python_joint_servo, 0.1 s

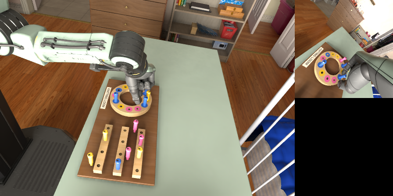R joints 9 8 96 34 -96 -92, 543 34 93, 18 -8 -98, 9 99 -7, 10, tips 19 35 149, 21 76 150, 8 53 90, -13 48 80. Torso joints 746. Camera 573 -466 582, 0 71 -70, 98 13 13
arm.servo_j([0.164, 0.145, 1.674, 0.594, -1.670, -1.607])
arm.gripper.move(0.010)
arm.move_thumb(0.019, 0.035, 0.149)
arm.move_index(0.021, 0.076, 0.150)
arm.move_middle(0.008, 0.053, 0.090)
arm.move_ring(-0.013, 0.048, 0.080)
torso.move(0.746)

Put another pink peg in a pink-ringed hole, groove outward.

arm.servo_j([0.243, 0.080, 1.740, 0.650, -1.601, -1.748])
arm.move_thumb(0.020, 0.035, 0.149)
arm.move_index(0.020, 0.076, 0.150)
arm.move_middle(0.008, 0.052, 0.090)
